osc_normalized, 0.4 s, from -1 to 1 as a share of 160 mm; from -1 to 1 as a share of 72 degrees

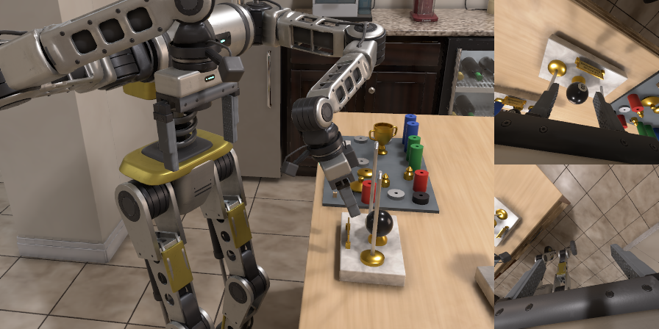R 393 -320 366, 0 0 -100, 0 -100 0, 110. L 454 17 139, 28 26 -92, -70 72 -1, 59. Camera 886 -790 668, -59 68 -44, 76 65 -3

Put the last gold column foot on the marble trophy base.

[0.000, 0.000, 0.000, 0.000, 0.000, 0.000, -1.00, -0.051, 0.471, 0.216, -0.148, 0.126, 0.109, -0.16]
